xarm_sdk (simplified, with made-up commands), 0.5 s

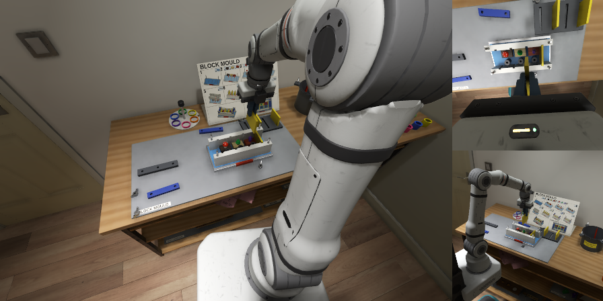R 514 -3 254, 9 1 -100, 20 -98 1, 7. Base. Camera 0 142 678, 63 -6 -77, -10 -99 0
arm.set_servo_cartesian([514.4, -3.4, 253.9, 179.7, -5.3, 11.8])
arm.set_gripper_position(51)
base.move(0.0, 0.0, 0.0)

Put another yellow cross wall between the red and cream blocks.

arm.set_servo_cartesian([510.3, -4.5, 251.0, 180.0, -5.9, 11.8])
arm.set_gripper_position(0)
base.move(0.1, 0.0, 0.0)
